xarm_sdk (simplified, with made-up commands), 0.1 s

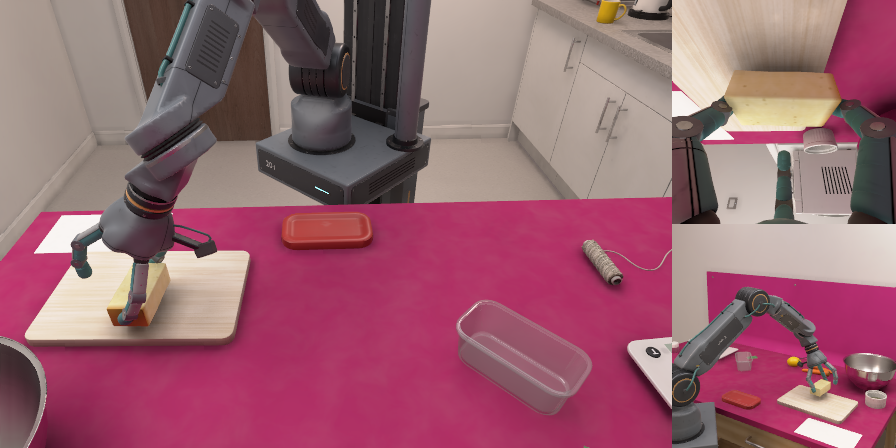R 658 175 81, 32 -35 -88, 94 26 24, 97, tips 0 -64 146, 51 32 147, -39 23 147. Camera 820 740 541, -60 -55 -58, -67 74 0
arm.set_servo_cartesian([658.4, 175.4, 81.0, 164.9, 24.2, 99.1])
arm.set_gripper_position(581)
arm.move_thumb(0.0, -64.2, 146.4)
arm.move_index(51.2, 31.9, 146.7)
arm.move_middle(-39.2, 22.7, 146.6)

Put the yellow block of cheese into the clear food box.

arm.set_servo_cartesian([658.3, 176.1, 95.4, 165.0, 24.2, 99.1])
arm.set_gripper_position(509)
arm.move_thumb(0.0, -59.4, 146.6)
arm.move_index(45.7, 23.6, 146.8)
arm.move_middle(-42.7, 24.8, 146.5)
